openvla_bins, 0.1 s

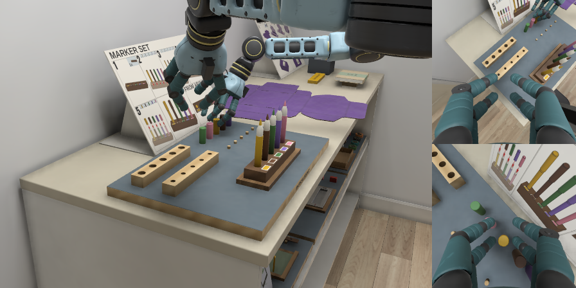R -9 -78 1217, -52 85 11, -40 -35 85, 27, tips 19 -22 131, 19 22 131, -19 22 131, -19 -22 131. L -44 -87 774, -19 58 79, 95 -10 30, 19, tips 19 18 131, 19 -18 131, -19 -18 131, -19 18 131. Base. Camera 456, 3 -93 -37

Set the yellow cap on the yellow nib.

128 128 128 128 128 128 35 128 128 128 128 128 128 128 128 128 128 128 128 128 128 128 128 128 128 44 128 128 128 128 128 128 128 128 128 128 128 128 128 128 128
